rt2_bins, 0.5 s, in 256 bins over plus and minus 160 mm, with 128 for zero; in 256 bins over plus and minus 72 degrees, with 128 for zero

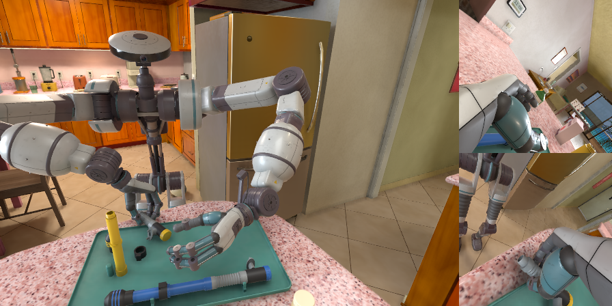R 440 4 33, 24 8 -97, -66 74 -11, 20, tips 22 37 153, 30 77 154, 6 79 154. L 723 133 167, -10 -97 -20, -99 10 1, 63, tips 22 -16 153, 30 -99 154, 6 -100 154. Camera 1204 165 585, -91 17 -38, 17 98 2

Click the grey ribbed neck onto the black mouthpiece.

0 129 130 153 125 132 121 244 128 128 128 128 128 128 128 128 128 128 128 128 128 128 128 118 128 128 128 128 128 128 128 128 128
